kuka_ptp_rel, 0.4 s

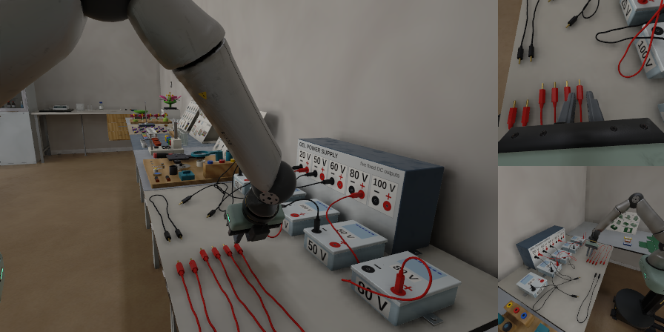R joints 32 46 24 102 35 41 59, 579 4 50, 15 61 -78, 98 -22 1, 19. Torso joints 501. Base. Camera 236 -508 375, 55 80 -25, 83 -56 3

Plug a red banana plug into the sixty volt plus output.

PTP_REL {A1 0.94, A2 0.31, A3 0.34, A4 0.36, A5 0.65, A6 0.14, A7 -0.68}
